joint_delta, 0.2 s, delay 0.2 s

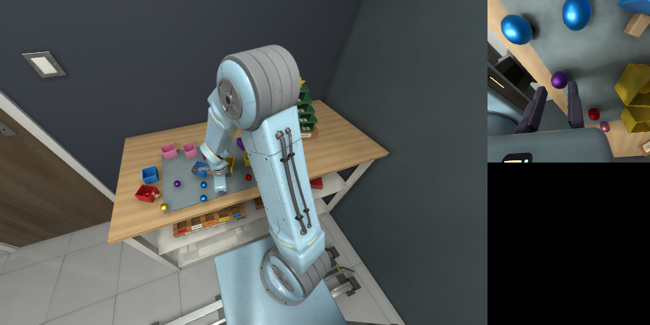R joints -19 23 -1 129 -8 33 110, 417 121 51, 0 0 -100, 98 -18 0, 34. Torso joints 440. Base. Camera 14 159 625, 63 -21 -75, -32 -95 0

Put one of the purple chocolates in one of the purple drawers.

R499524499508512461508500
